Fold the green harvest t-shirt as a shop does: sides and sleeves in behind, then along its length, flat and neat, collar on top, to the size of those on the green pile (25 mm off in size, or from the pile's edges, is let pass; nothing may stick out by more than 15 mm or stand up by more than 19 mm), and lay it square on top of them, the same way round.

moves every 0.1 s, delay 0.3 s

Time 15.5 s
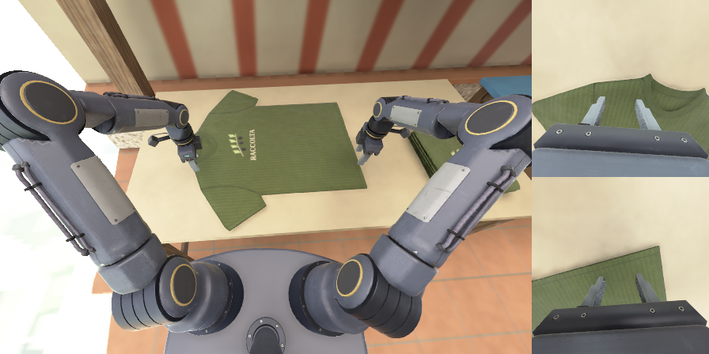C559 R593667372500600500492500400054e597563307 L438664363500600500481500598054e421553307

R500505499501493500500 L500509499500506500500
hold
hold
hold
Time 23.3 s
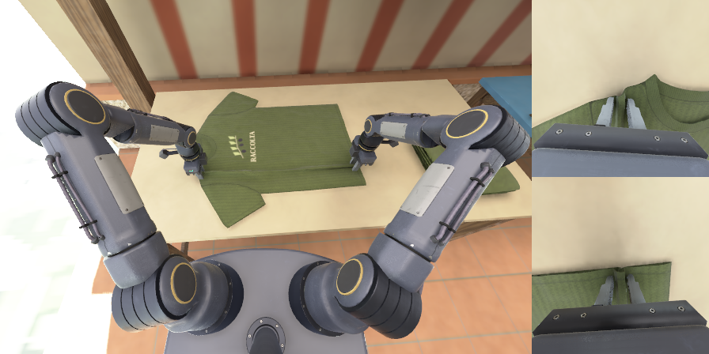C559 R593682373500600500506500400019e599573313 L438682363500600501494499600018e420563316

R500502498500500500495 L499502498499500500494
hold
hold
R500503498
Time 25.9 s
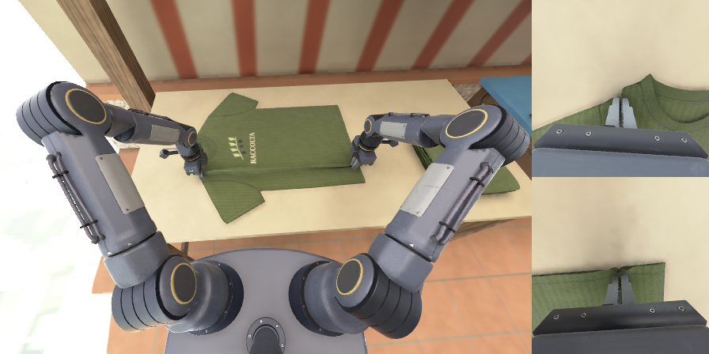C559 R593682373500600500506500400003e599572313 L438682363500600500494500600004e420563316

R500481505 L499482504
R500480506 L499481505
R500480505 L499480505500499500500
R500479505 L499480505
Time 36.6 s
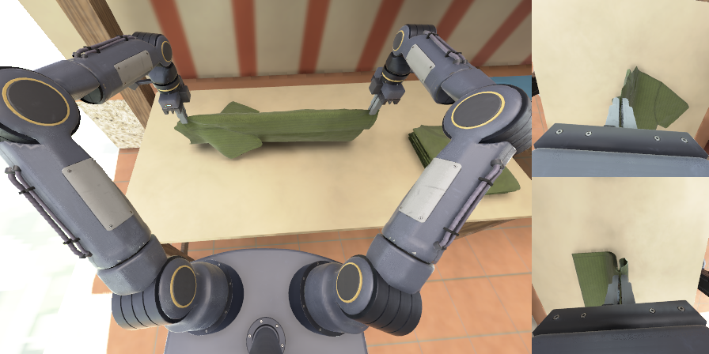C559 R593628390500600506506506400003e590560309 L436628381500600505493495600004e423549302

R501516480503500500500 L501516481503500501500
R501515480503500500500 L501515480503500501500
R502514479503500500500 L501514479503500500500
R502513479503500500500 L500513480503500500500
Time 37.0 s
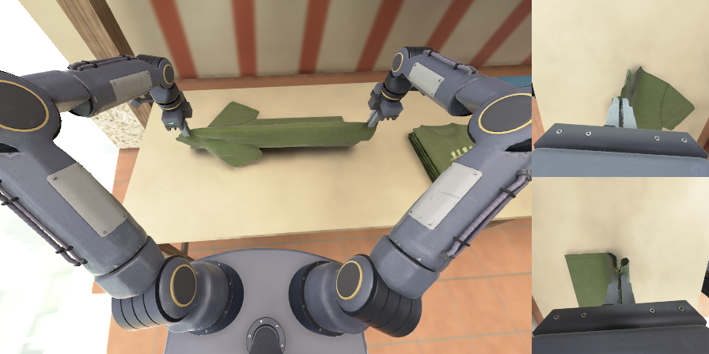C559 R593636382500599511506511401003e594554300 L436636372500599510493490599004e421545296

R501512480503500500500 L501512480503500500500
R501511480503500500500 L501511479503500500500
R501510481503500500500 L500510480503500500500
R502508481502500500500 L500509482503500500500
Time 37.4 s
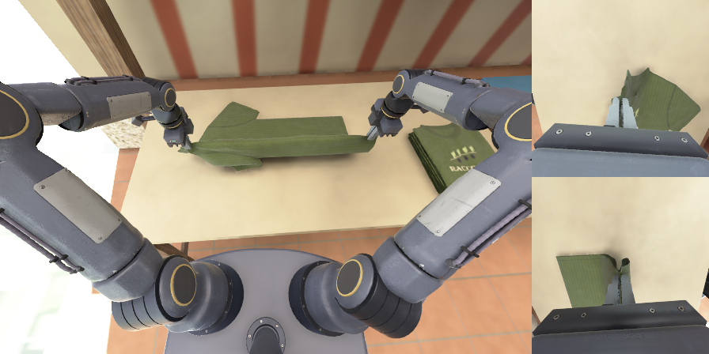C559 R594642375499599515506515401003e596551295 L437642365499599514494486599004e420543292

R502507483502500500500 L501507483
R501506484502500500500 L501506484502500500500
R500504487502500500500 L501504487
R500502492 L500502492
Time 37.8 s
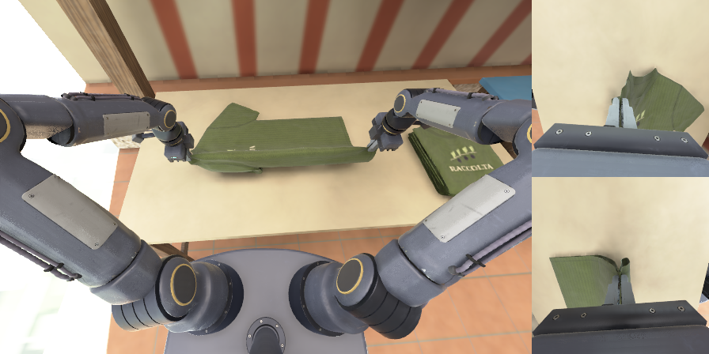C559 R594647367499598518506518402003e596548289 L437647357499598519493481598004e420540287

hold
hold
hold
hold
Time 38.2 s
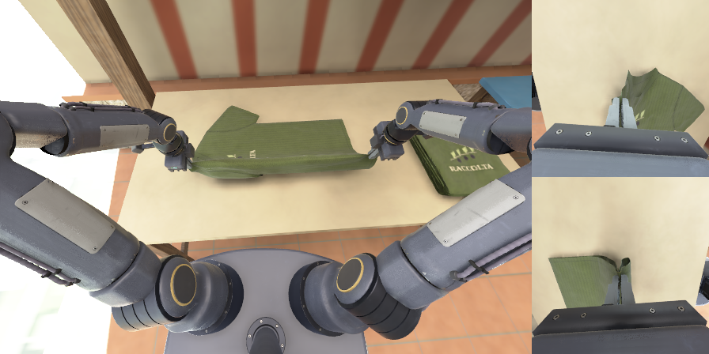C559 R595649362499598521506521402003e596546285 L438649352499598520494480598004e420539284

hold
hold
hold
hold
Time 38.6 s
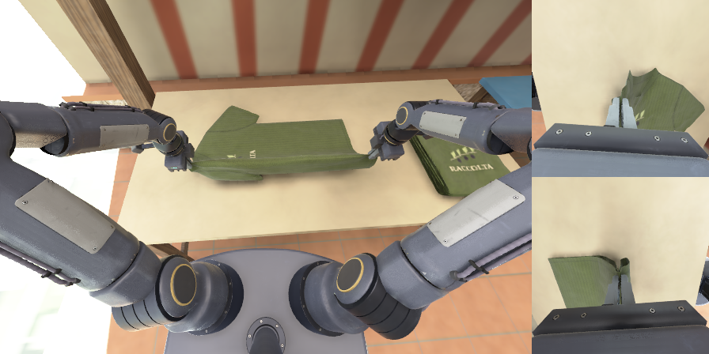C559 R595649362499598521506521402003e596546285 L438649352499598520493480598004e420539284

hold
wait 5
R501502495501500501500 L499504495502501501500
R501506492502500501500 L499508491
R501509490502500500500 L500510489502500501500
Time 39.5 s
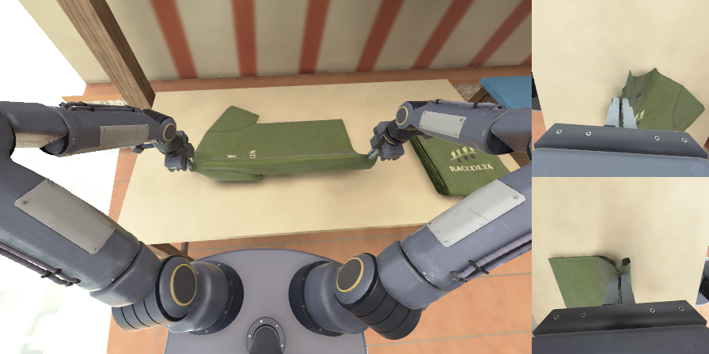C559 R595649362499598521506521402003e596546285 L438649352499598520493480598004e420539284

R501511489502500500500 L500511488503500501500
R501512487502500500500 L501513487
R501513485503500500500 L501513486502500500500
R500514485 L500514485503500500500
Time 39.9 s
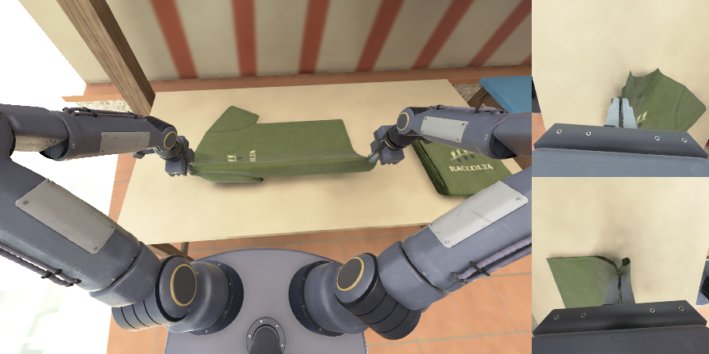C559 R595652359498597522506523403003e597546284 L438652349498597522494478597004e421539284

R501515483502500500500 L500515483503500500500
R501515482503500500500 L500515483503500500500
R501514483503500500500 L500514483
R501512484502500500500 L500513484502500501500
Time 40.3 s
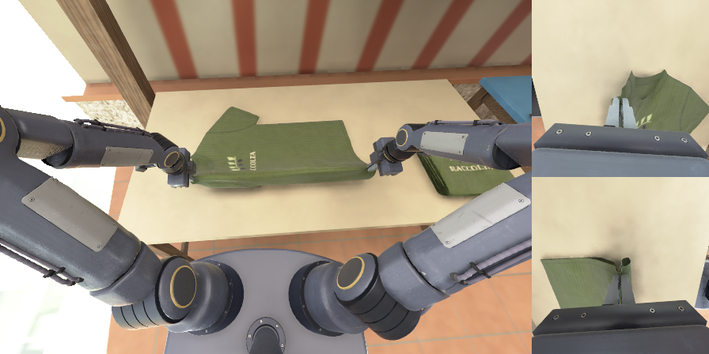C559 R595659352498597526506526404003e598546282 L438659342498596527495473596004e423539285

R500510486502500500500 L500511487502500501500e513499509
R501510487 L500510487502500500500e506502508
R501510486502500500500 L499511484e493505507
R501511484 L501512483501500500500e480510506
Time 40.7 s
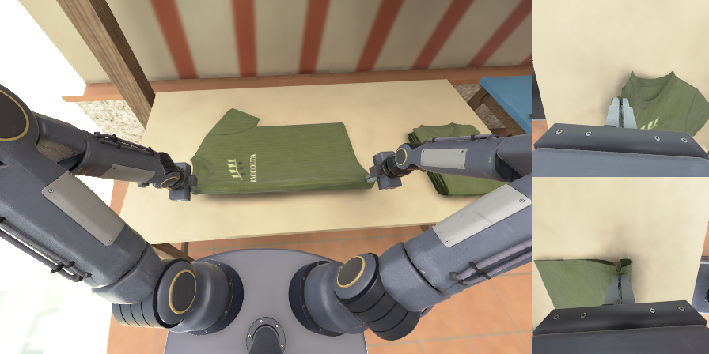C559 R595665346498596529506529405003e599546281 L438665336498595530495470595004e428538289

R501512483502500500500 L500512484502500500500e474514506
R501513482502500500500 L500513483503500500500e473516507
R501512482502500500500 L500511484503500500500
R501511483 L501511484
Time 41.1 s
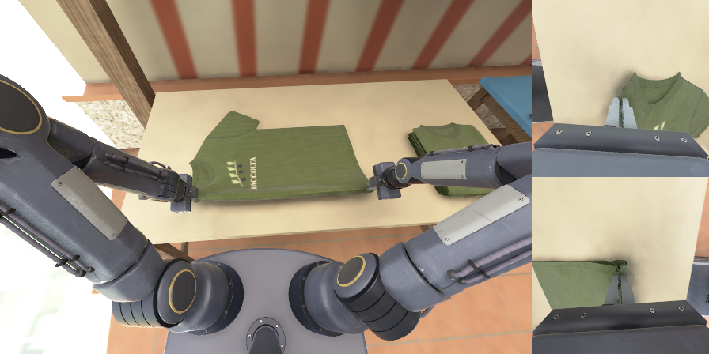C559 R596670339497595532506532405003e600547282 L439671329498595531495469595004e421542292

R501510484502500500500 L501511484502500500500
R501510485 L501510484502500500500
R501508486 L500508486
R501507487501500499500 L500507488501500501500
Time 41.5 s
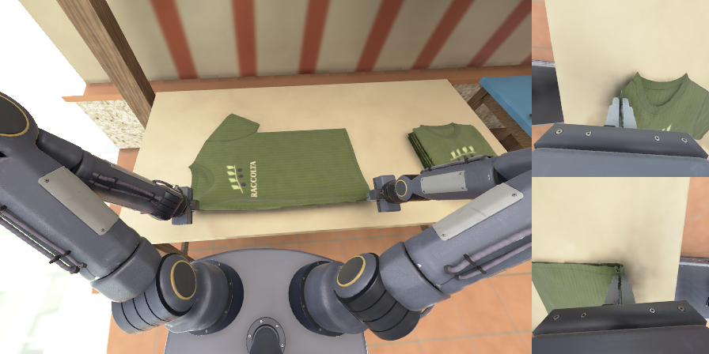C559 R596676332497594534506534406003e600548283 L439676322498594534495466594004e412549295

R501504491 L500505491
L500502496501500500500
hold
hold
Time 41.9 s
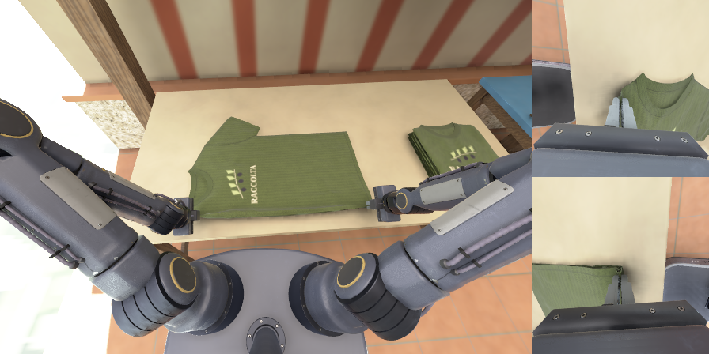C559 R597680327498593536506536407003e600549286 L440680317497593536495464593004e407555299

hold
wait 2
R500500498501501500517 L500499498500500500516
R499501497500501500532 L502499497499500500531
R499500496500500500500 L502498497
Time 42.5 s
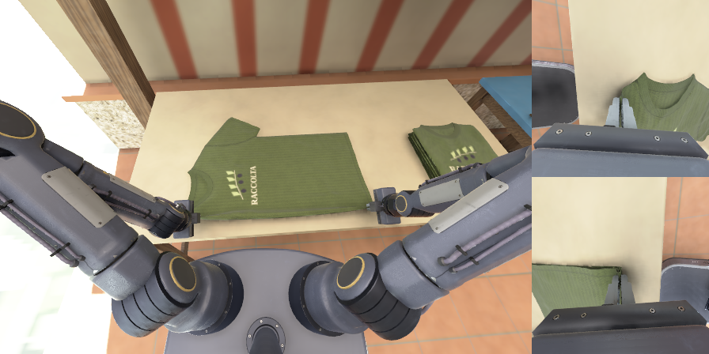C559 R597680326498593536506536407003e600549286 L440680316498593536495464593004e407555299

R500499496500500500540 L501498497500499500540
R500498496499500500531 L501498495500499500540
R500497496 L500498495499500500536
R500497497498500500500 L500497497498500499500
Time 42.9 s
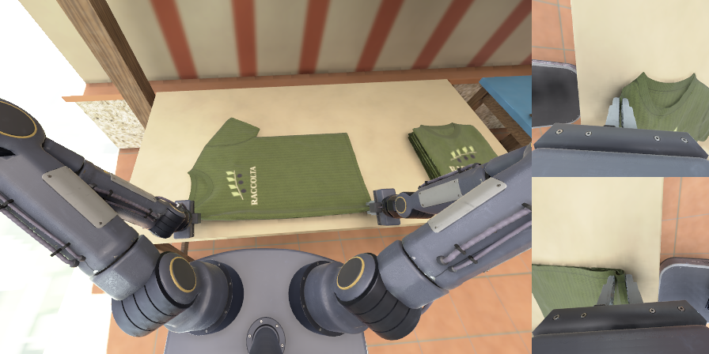C559 R597680325498593536505536407027e599549287 L440680316498594535495465593007e407555299

R500497497497500500500 L500497497497500499500
R500496497497500500500 L500496497497501500500
R500494498496500500500 L499494498496500500500
R500489499494500500500 L499490498493500500500
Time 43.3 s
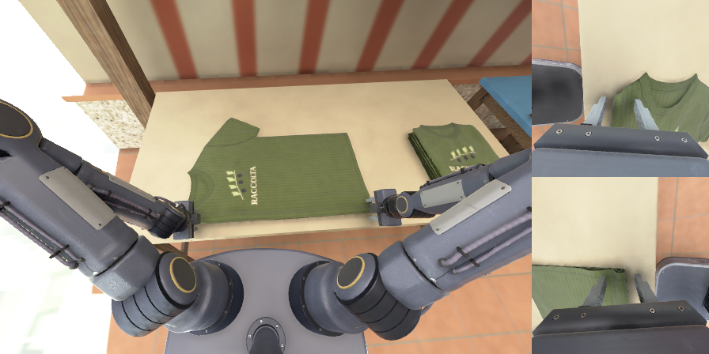C559 R597679324498594533505533406051e599548284 L440679314498595532494467594050e409552297

R500485499492500499500 L499487498491500500500
R500487499493500499500e500495488 L500487499493500500500
R499490501495500500500 L500489500495500500500
R500491501497500500500 L500491502
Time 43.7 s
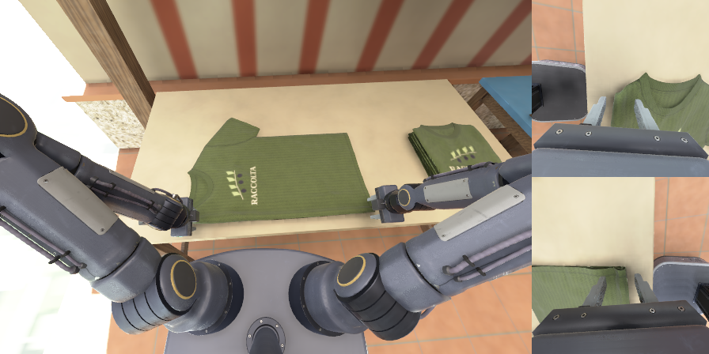C559 R597675324499597524505524403051e599545279 L440675313498597523494477597050e418543292

R499491502497500500500 L499491503498500500500e512492491
R499491501497500500500 L499491501497500500500e504494489
R499489503496500500500 L499489504495500499500e493497486
R499485508494500499500 L500486508493500499500e485500484
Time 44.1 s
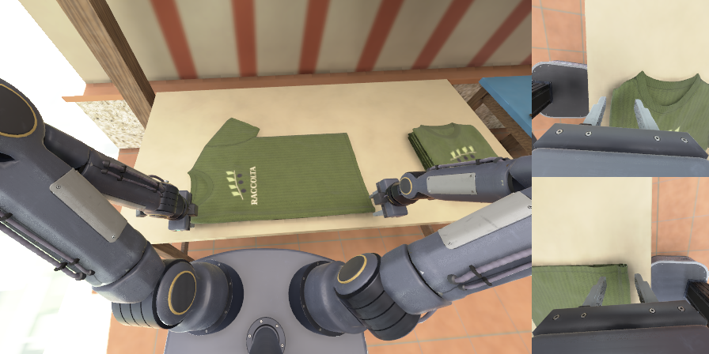C559 R597671324499598519505519402051e599545276 L440671314498598519495481598050e427538288

R499483513492500499500 L500484512492500499500e485502488
R498485518493500500500 L500486516492500499500
R499489517494500500500 L500490516494500499500
R499495509 L500495508
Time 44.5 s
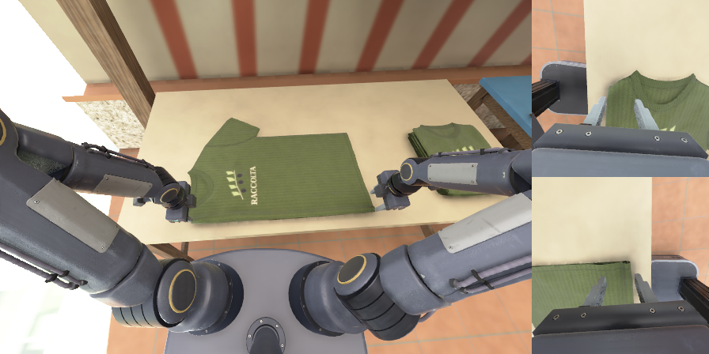C559 R596665328500600509505509401051e598543276 L440664319499600509494491599050e423537281

hold
R500499498 L500499498500500500500
hold
hold
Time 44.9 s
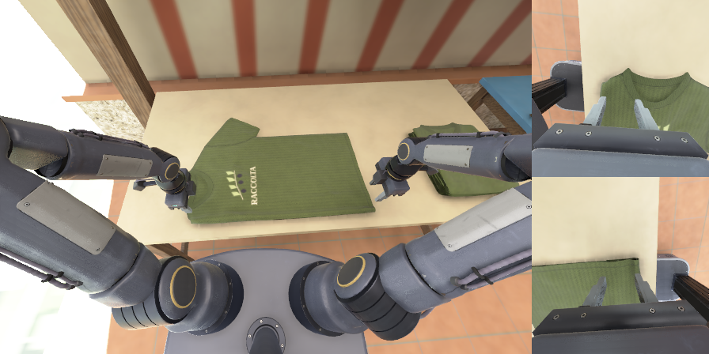C559 R596662333500600503505503400051e598545279 L440662323500600503494497600050e422538282

R499499509 L499499509
R498499520 L498499520
R498499529 L498500529
R498499533 L498500533
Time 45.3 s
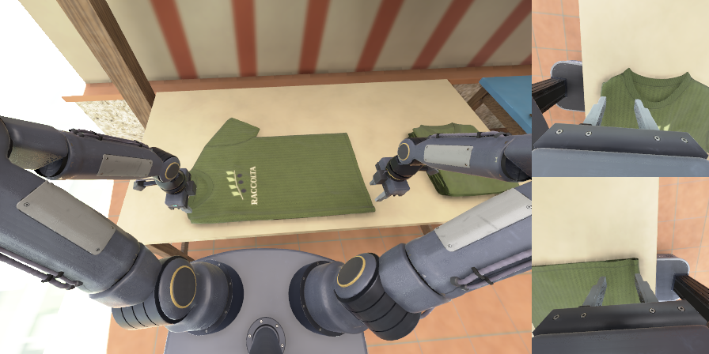C559 R596662333500600504505504400051e598545279 L440662323499600503494497600050e422538282

R497499537500500500500 L498499537
R496500541 L498500540500500500500
R496501543 L497502542
R497503542500500500500 L497503542500500500500
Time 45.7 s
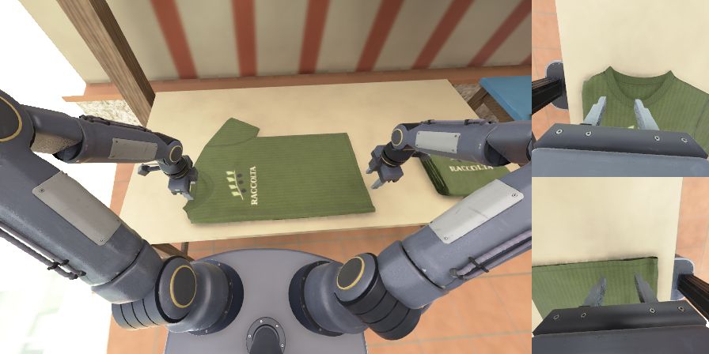C559 R595662346500600503505503400051e599549286 L439662337500600503494497600050e422541289

R497504541 L497504542
R497506539499500500500 L498506539500500500500
R497507536 L498508535
R497509533 L498509533500500500500
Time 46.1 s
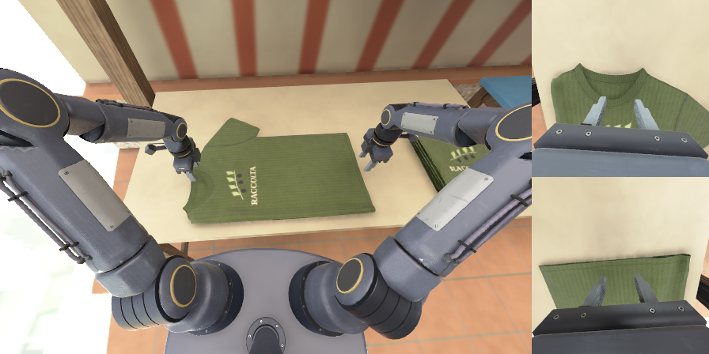C559 R594663368499600503505503400051e599559302 L438663358500600502494498600050e422549303

R498511528 L498510529
R499512524500499499500 L499512524500500500500
R498512520 L499513519
R498513516 L499514516500500500500
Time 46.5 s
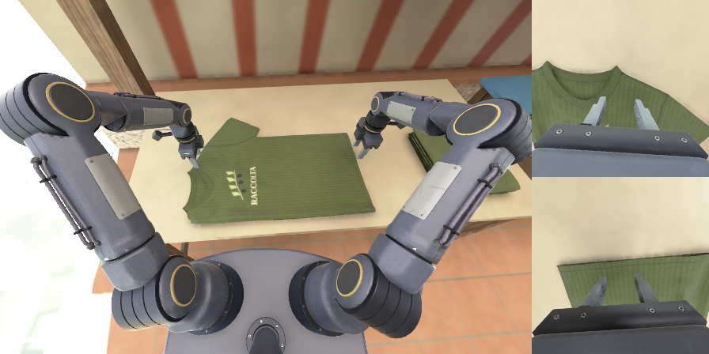C559 R593668382499600501505501400051e597570313 L437667372500600501494499600050e423558313

R499513511 L498513511
R499514508500500500500 L499514508500500500500
R500513505 L499513505
R500512503 L500512503
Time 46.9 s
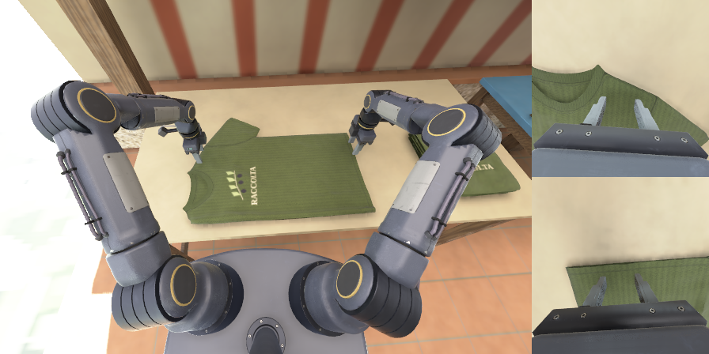C559 R592674390500600501506501400051e594578320 L437674380500600501494499600050e423566319

R500509501 L500509501500500500500
R499508499 L500508499
hold
hold
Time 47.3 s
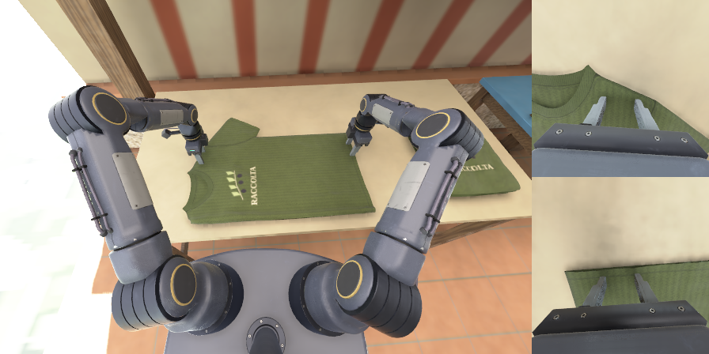C559 R592679392500600501506501400051e594583322 L437679382500600500494500600050e424570323

hold
R500499499
L500500500
R500501499 L500501500
R500502499 L500502499
R500502499 L500502499
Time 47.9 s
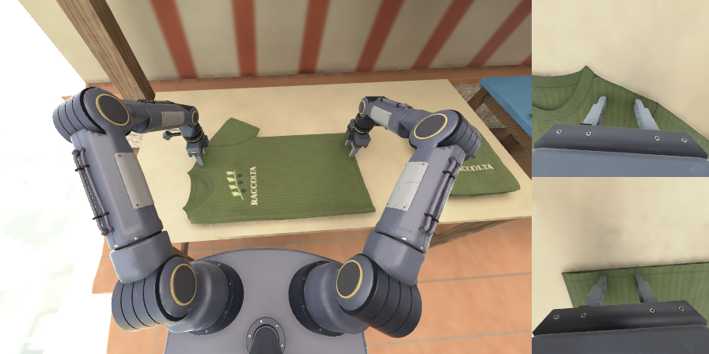C559 R592680392500600501506501400051e594583322 L437680382500600500494500600050e424571323

R500502499 L500503499
R500503499 L499503499
R500503499 L499502499
R499503499 L500502499
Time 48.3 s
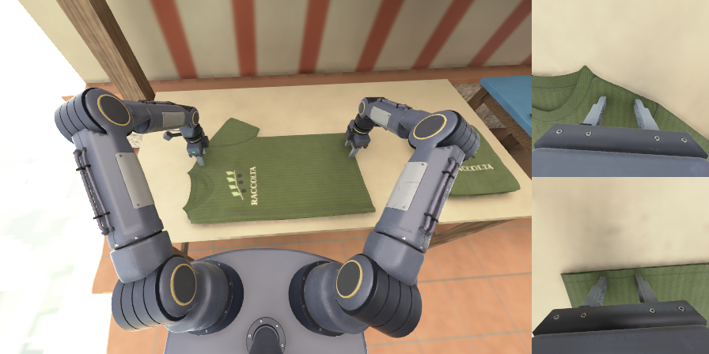C559 R592681392500600501506501400051e594584323 L437681382500600500494500600050e424571324

L500503499
R500503499499500500500
L500502499
hold
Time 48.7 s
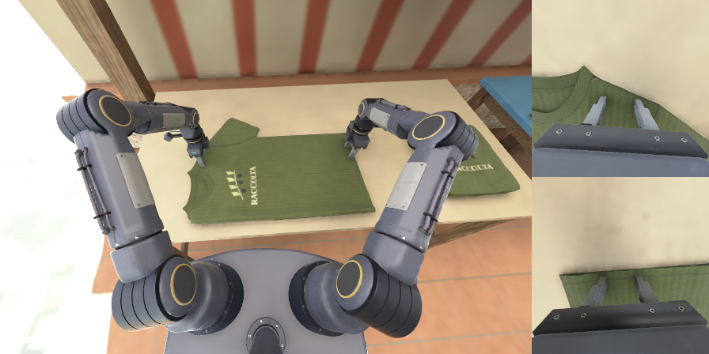C559 R592682392500600501506501400051e594585323 L437682382500600500494500600050e424572324

R499502499
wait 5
R500502499500500500492 L500502499500500500492
hold
R499502499500500500492 L500502499500500500492
hold
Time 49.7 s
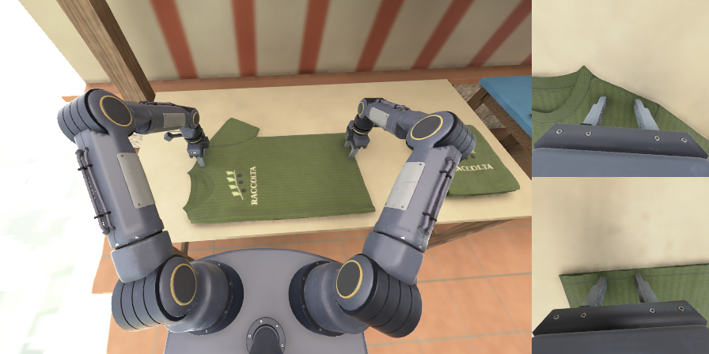C559 R592682392500600500506500400051e593585324 L437682382500600500494500600050e424572324

hold
hold
R499502498500500500496 L500502498500500500496
hold
hold
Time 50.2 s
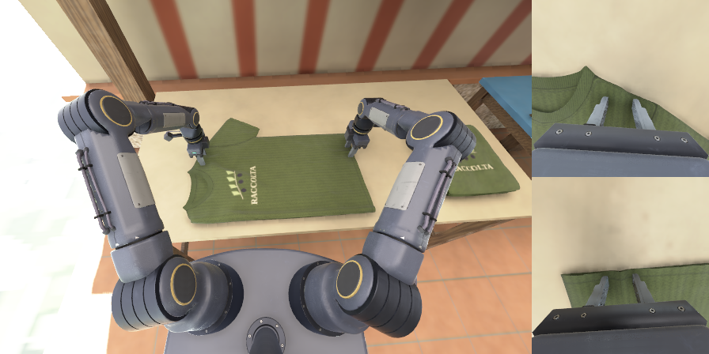C559 R592682392500600500506500400043e593585324 L437682382500600500494500600043e424572324

hold
R500502499
hold
R499502499500500501494 L500502499500500500494
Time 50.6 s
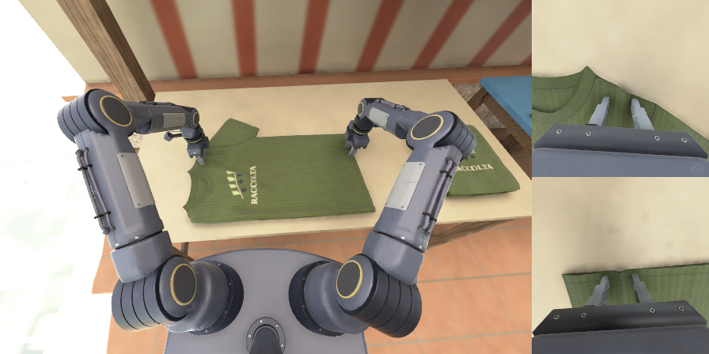C559 R592682392500600500506500400039e593585323 L437682382500600500494500600039e424572324

hold
R500502498500500500500
hold
R500503499500500500495 L500503499500500500495
hold
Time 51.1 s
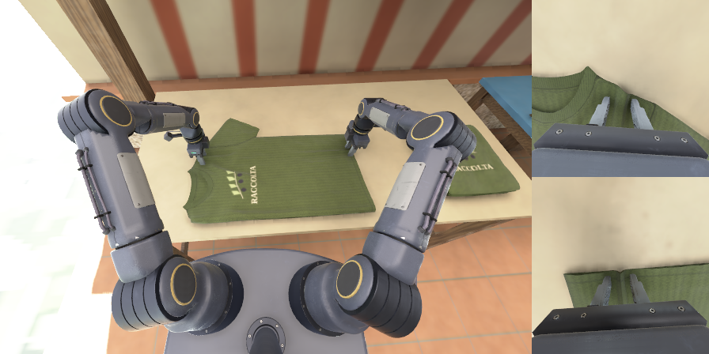C559 R592682392500600500506500400033e593585324 L437682382500600500494500600033e424572324

L500502498
R499502498
R499502498500500500495 L499502499500500500494
hold
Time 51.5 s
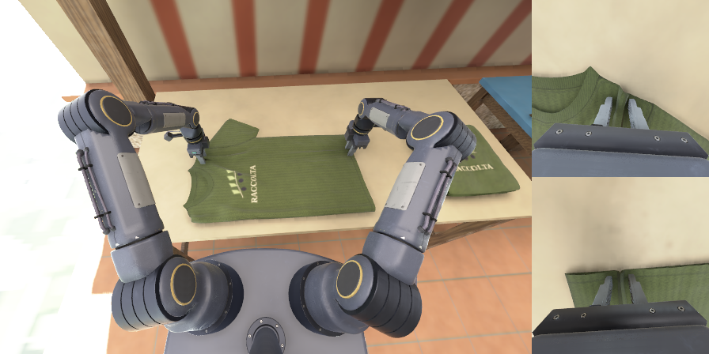C559 R592682392500600500506500400029e593585324 L437682382500600500494500600028e424572324

R500502499
hold
R500502499500500500494 L500503498501500500496
hold
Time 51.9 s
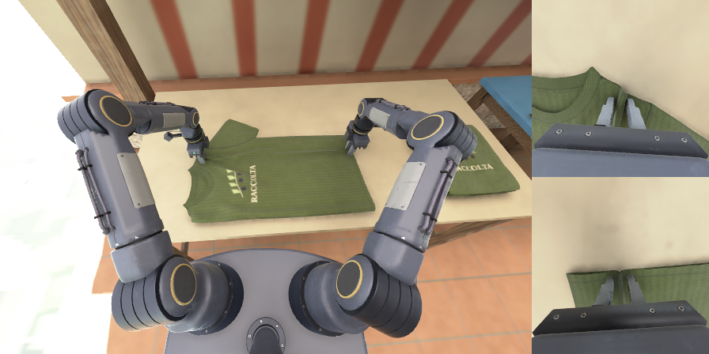C559 R592682392500600500506500400024e593585323 L437682382500600500494500600023e424572324

L500502498
R500503499
R500503499500500500495 L500502499499500500493
hold
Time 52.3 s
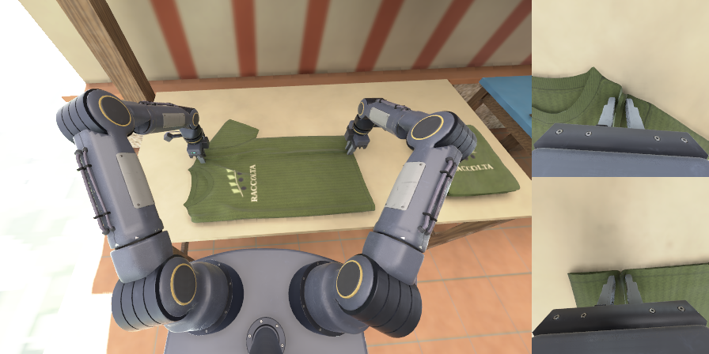C559 R592682392500600500506500400019e593585323 L437682382500600501494499600019e424572324

R499502498
hold
R500502499500500500495 L500503499501500500497
L500502499501500500497
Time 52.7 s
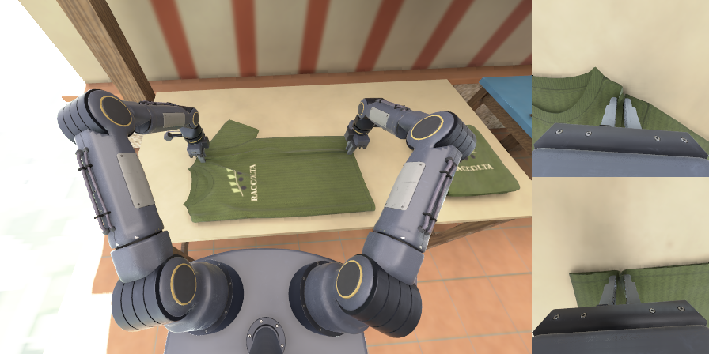C559 R592682392500600500506500400014e593585323 L437682382500600500494500600013e424572324

R500503499
hold
R500502499500500500495 L500502499500500500495
R500502499500500500495 L500503499500500500495
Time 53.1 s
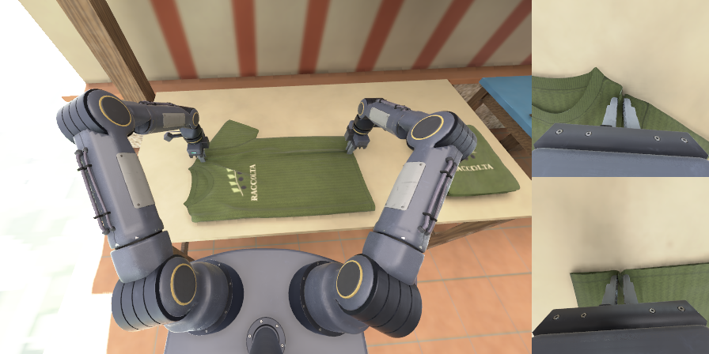C559 R592682392500600500506500400009e593585324 L437682382500600500494500600010e424572324

hold
L499502498
hold
hold
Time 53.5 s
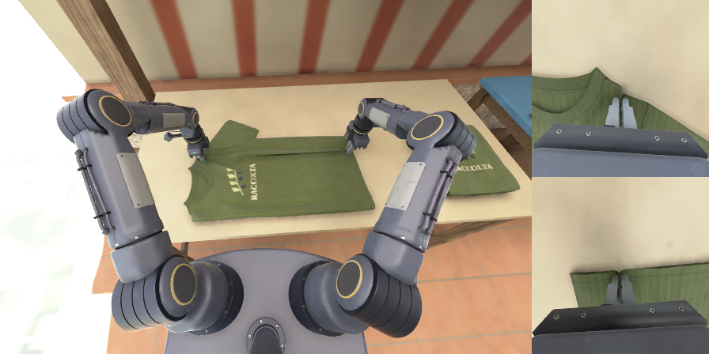C559 R592682392500600500506500400005e593585324 L437682382500600501494499600004e424572324

R500503499
hold
R500502499
hold
L500503499
hold
hold
L499502499
hold
hold
hold
hold
hold
hold
hold
hold
R500503499
hold
R500502499
L500503499
hold
hold
L499502499
hold
hold
hold
hold
hold
hold
hold
R500503499
hold
R500502499
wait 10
R500503499
hold
R500502499 L500503499
hold
hold
hold
hold
hold
hold
hold
R500497496 L499498496
R500492494 L500492494499500501500
R500487493 L500487492
R500483492 L501483491
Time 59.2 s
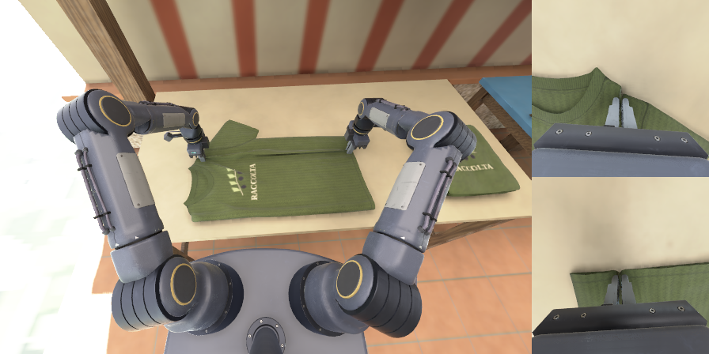C559 R592682392500600500506500400005e594584323 L437682382500600500494500600004e424572324

R500482490 L500482490
R501481489499500500500 L500482490
R501481488 L500481488
R501482487 L500481487
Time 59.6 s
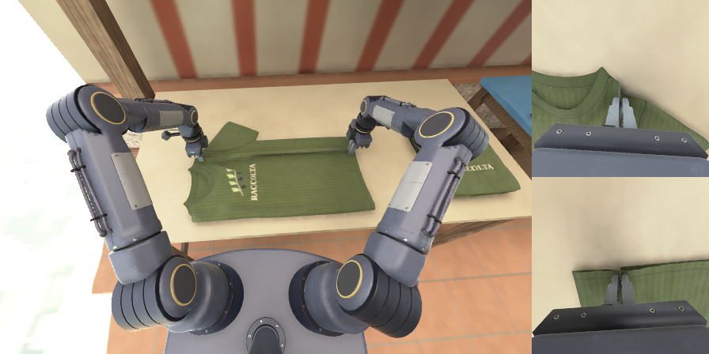C559 R592676389500600501506501400005e594578319 L437677379499600500494500600004e424566320

R501482486 L500482486
R502482486 L500483486
R502484486 L499484486
R502486487 L499486487
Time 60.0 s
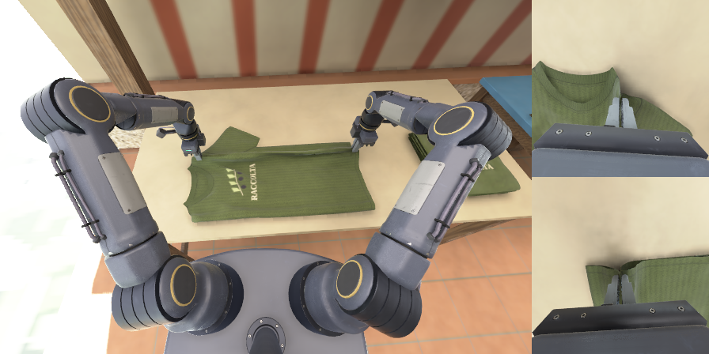C559 R593669384500600500506500400005e595571314 L437668374499600500494500600004e423559314

R502488488 L500488488
R501491489 L500491489
R500495493 L500495493
hold
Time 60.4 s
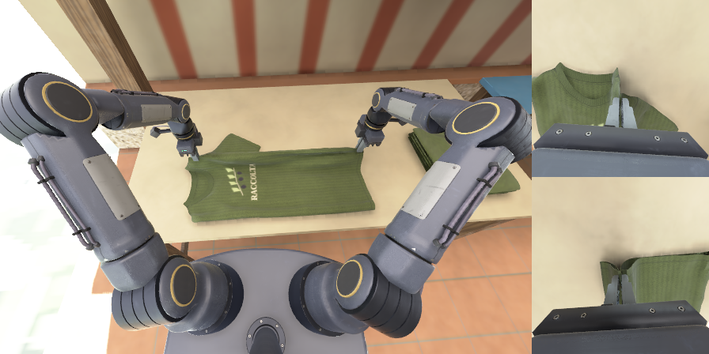C559 R593662378500600500506500400005e596565309 L437662368499600500494500600004e422554308

R500499499
hold
L499499499
hold
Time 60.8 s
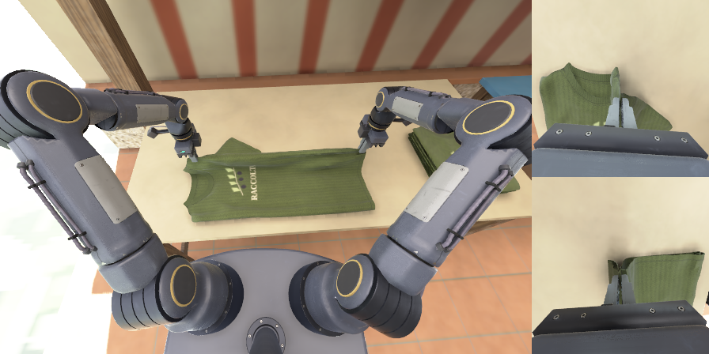C559 R594660376500600500506500400005e597563308 L437660366500600500494500600004e422552307

hold
hold
hold
hold
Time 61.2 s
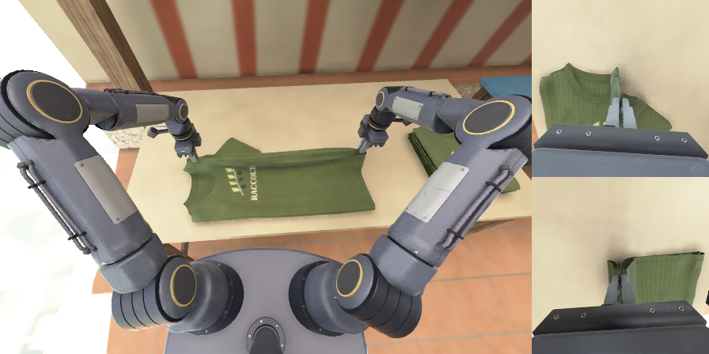C559 R594660376500600500506500400005e597563308 L437660366500600499494501600004e422552307

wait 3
R501494495 L499495495
R501490491501499500500 L499490491501500499500
R501486487 L500486487
R502485485 L500486484
R502485483 L500485483
